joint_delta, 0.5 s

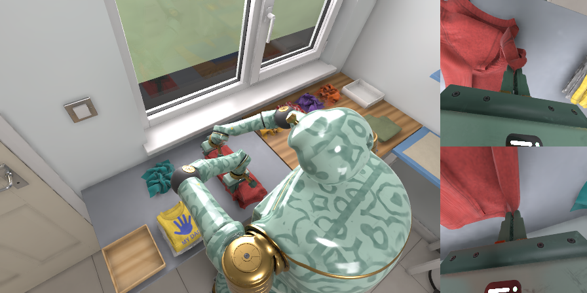R joints 69 19 -98 63 -134 56 51, 581 -113 46, 33 12 -94, 13 98 18, 3. L joints 80 -6 -117 84 -123 82 62, 329 -54 71, -6 10 -99, 18 98 9, 4. Torso joints 385. Base. Camera 36 374 1049, 42 -45 -79, -69 -72 5

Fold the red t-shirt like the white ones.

R437556570489635366365497 L443367466299520573405496 B500500500
